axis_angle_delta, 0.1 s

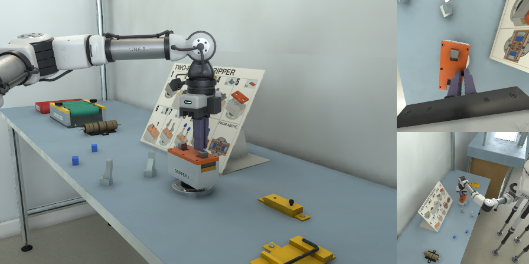R 751 97 906, 0 0 -100, 91 41 0, 8. Base. Camera 263 -594 1141, 55 80 -24, 82 -57 0

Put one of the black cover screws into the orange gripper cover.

position: 0.1 0.1 -0.3; rotation: 0.00 0.00 -1.00 20.3; gripper: 0.0
base: 0.0 0.0 0.0
